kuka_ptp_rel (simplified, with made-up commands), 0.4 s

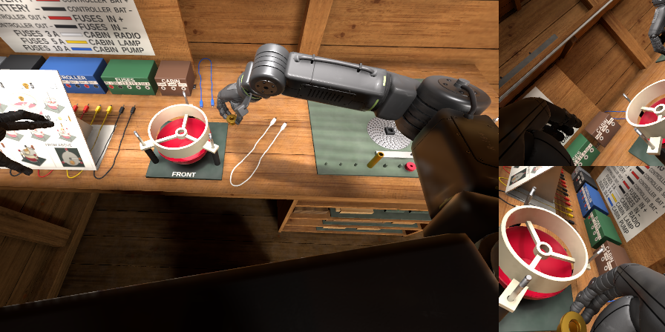R joints 73 35 -80 105 59 -61 30, 522 -23 1010, -1 0 -100, 73 68 0, 23, tips 13 21 104, 20 57 105, 5 56 105, -8 35 50, -18 34 45. L joints -28 55 44 126 91 -57 -21, 419 362 1101, 37 -21 -91, -79 45 -42, 81, tips 13 10 103, 18 -89 104, 3 -90 105, -11 -90 102, -24 -88 86. Torso joints 792. Base. Camera 119 -9 1445, 49 -7 -87, -15 -99 0

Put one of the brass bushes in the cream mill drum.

R: PTP_REL {A1 0.20, A2 -17.43, A3 -1.27, A4 -16.86, A5 -3.08, A6 0.62, A7 1.02}
R: GRIP(8.7)
L: PTP_REL {A1 0.01, A2 0.04, A3 0.10, A4 0.09, A5 0.00, A6 -0.07, A7 0.13}
